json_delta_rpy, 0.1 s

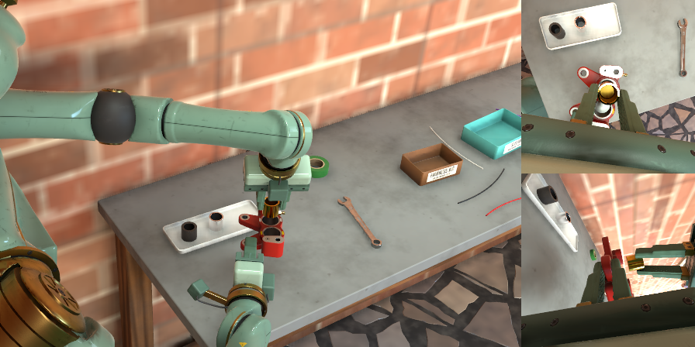R 533 29 126, 58 81 0, 0 0 100, 12. L 595 59 185, 17 30 -94, 88 -48 0, 29. Camera -76 -835 1071, 47 65 -59, 83 -55 6

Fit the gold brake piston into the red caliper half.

{"right": {"grip": 0.00}, "left": {"position": {"x": 0.4, "y": 0.1, "z": -3.1}, "rotation": {"roll": -0.2, "pitch": 0.2, "yaw": 0.0}, "grip": 0.17}}
